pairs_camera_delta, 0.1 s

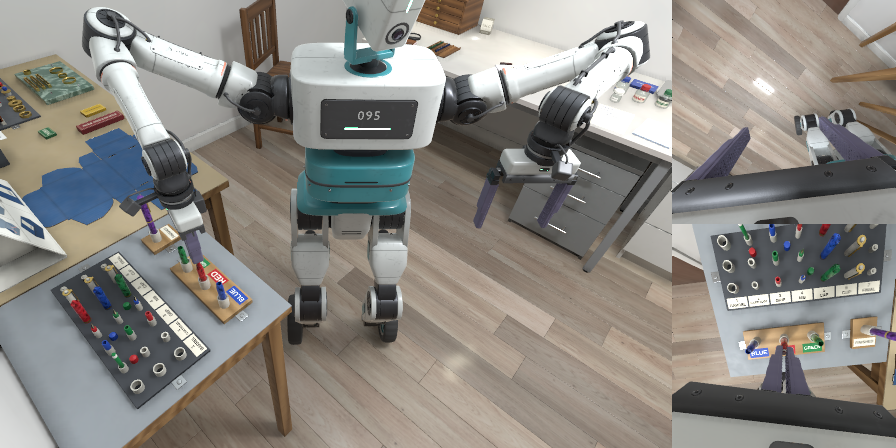R -310 69 906, -3 70 71, -54 -61 58, 7. L 367 -8 857, -4 70 71, -100 1 -6, 128. Base. Camera 831, 4 -70 -71

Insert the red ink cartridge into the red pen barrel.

R: position x=-1 y=+12 z=+12 rotation rx=-0.2 ry=+0.0 rz=+0.0 grip=-7 | L: position x=+0 y=+0 z=+0 | base forward=+0 left=+0 turn_left=+0.0
